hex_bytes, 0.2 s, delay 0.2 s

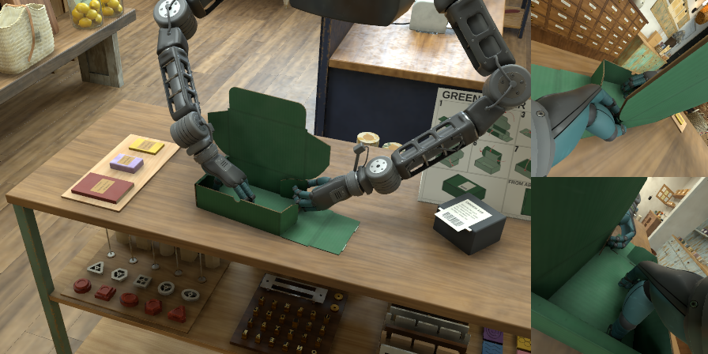R -76 921 1225, 3 100 -1, 88 -3 -47, 94, tips 13 -11 123, 21 96 127, 5 98 124, -12 102 122. L 99 888 1243, -62 35 70, 64 -29 71, 4, tips 15 -41 123, 21 -58 124, 4 -62 125, -13 -61 121. Base. Camera 1776, 1 57 82, 100 -1 0

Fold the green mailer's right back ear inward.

8008008008008008002E97FF7F17FF8008008008008008008008008008077EB7D3800800800BFE7FE8AF8028027718027FF79B8008007AB801800800800
